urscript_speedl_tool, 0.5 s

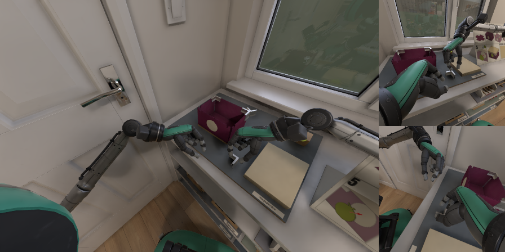R 134 383 221, -33 89 -31, -70 -1 72, 12, tips 15 28 124, 15 66 125, 6 43 74, -10 40 66, -21 39 60. L 11 366 233, 58 71 -40, -75 26 -61, 5, tips 15 -32 125, 15 -61 125, 6 -44 74, -10 -40 66, -22 -39 60. Base. Camera 458, -4 72 69, 100 6 0

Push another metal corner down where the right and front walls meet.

speedl(in_tool([-0.036, -0.002, 0.067, 0.01, 0.02, 0.00]), a=5) # right
rq_move(223) # right
set_thumb([0.000, 0.000, 0.000]) # right
set_index([0.000, 0.000, 0.000]) # right
set_middle([0.000, 0.000, 0.000]) # right
set_ring([0.000, 0.000, 0.000]) # right
set_little([0.000, 0.000, 0.000]) # right
speedl(in_tool([0.000, 0.000, 0.000, 0.00, 0.00, 0.00]), a=5) # left
rq_move(241) # left
set_thumb([0.000, 0.000, 0.000]) # left
set_index([0.000, 0.000, 0.000]) # left
set_middle([0.000, 0.000, 0.000]) # left
set_ring([0.000, 0.000, 0.000]) # left
set_little([0.000, 0.000, 0.000]) # left
set_base([0.000, 0.000, 0.000])
